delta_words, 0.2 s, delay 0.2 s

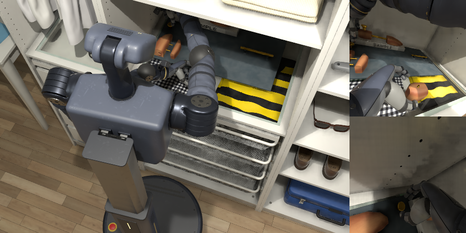R -76 1407 1330, 0 100 0, -40 0 92, 38, tips 15 20 125, 24 73 126, 6 73 126, -10 40 66, -21 39 59. L 32 1416 1006, 77 56 -31, -37 0 -93, 66, tips 15 -7 124, 24 -87 125, 6 -87 125, -10 -40 66, -21 -39 60. Base. Camera 2424, -3 86 50, 100 4 0

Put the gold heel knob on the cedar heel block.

R down 5 near 1 tipaway 0 close 1t500500500m500500500r500500500l500500500 L right 3 down 3 near 1 open 1t500500500i500499500m500499500r500500500l500500500 B500500500
